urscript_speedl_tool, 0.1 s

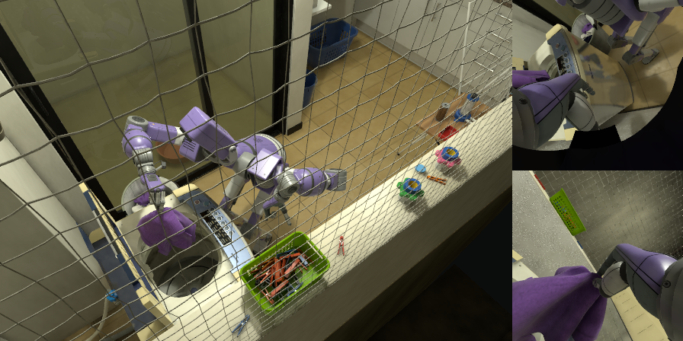R -388 1147 716, 2 68 -73, 58 -60 -55, 0, tips 16 47 119, 16 61 123, 7 45 63, -10 43 55. L 60 1337 775, 19 85 -49, 79 -43 -44, 71, tips 15 12 123, 15 -105 123, 6 -44 74, -10 -40 66. Base. Camera 2300, -2 79 62, 100 2 0

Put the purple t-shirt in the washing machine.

speedl(in_tool([0.101, -0.120, 0.171, 0.04, 0.18, -0.27]), a=5) # right
rq_move(255) # right
set_thumb([0.000, 0.000, 0.000]) # right
set_index([0.000, 0.000, 0.000]) # right
set_middle([0.000, 0.000, 0.000]) # right
set_ring([0.000, 0.000, 0.000]) # right
speedl(in_tool([0.000, 0.000, 0.000, 0.00, 0.00, 0.00]), a=5) # left
rq_move(66) # left
set_thumb([0.000, 0.000, 0.000]) # left
set_index([0.000, 0.000, 0.000]) # left
set_middle([0.000, 0.000, 0.000]) # left
set_ring([0.000, 0.000, 0.000]) # left
set_base([0.000, 0.000, 0.00])
